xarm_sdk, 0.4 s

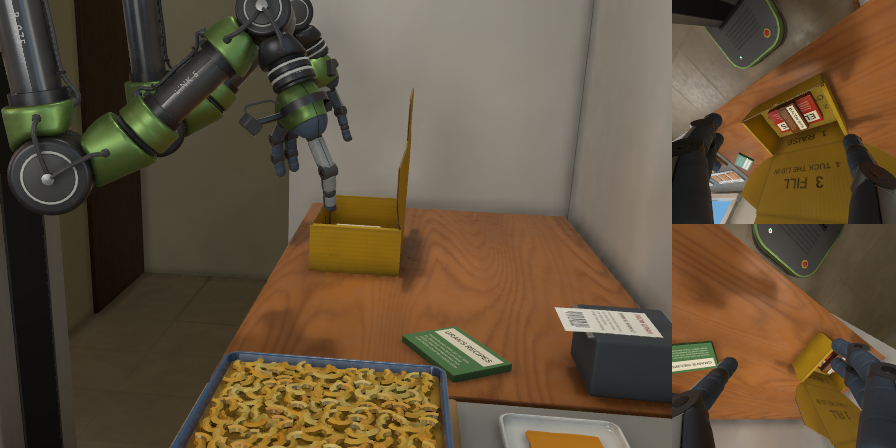R 425 -102 208, 5 36 -93, -63 74 25, 102, tips 0 -60 145, 12 59 147, -12 59 147. L 394 311 227, 11 -34 -94, 63 75 -20, 126, tips 0 75 146, 12 -74 147, -12 -74 146. Base. Camera 559 -1088 419, -9 96 -26, 99 10 3
right.set_servo_cartesian([424.5, -101.8, 208.0, 165.0, 15.1, -143.8])
right.set_gripper_position(690)
right.move_thumb(0.0, -60.3, 145.5)
right.move_index(11.5, 59.2, 146.8)
right.move_middle(-11.5, 59.2, 147.0)
left.set_servo_cartesian([394.4, 311.5, 226.9, -167.9, 17.0, 143.8])
left.set_gripper_position(850)
left.move_thumb(0.0, 75.1, 145.7)
left.move_index(11.5, -74.2, 146.7)
left.move_middle(-11.5, -74.3, 146.4)
base.move(0.0, 0.0, 0.0)

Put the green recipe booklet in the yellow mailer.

right.set_servo_cartesian([434.6, -96.6, 204.0, 164.9, 14.4, -143.8])
right.set_gripper_position(692)
right.move_thumb(0.0, -60.6, 145.4)
right.move_index(11.5, 58.9, 146.8)
right.move_middle(-11.5, 58.9, 147.0)
left.set_servo_cartesian([404.7, 316.7, 221.1, -167.2, 16.7, 143.9])
left.move_thumb(0.0, 74.6, 145.5)
left.move_index(11.5, -74.1, 146.7)
left.move_middle(-11.5, -73.8, 146.0)
base.move(-0.5, -39.8, 0.0)
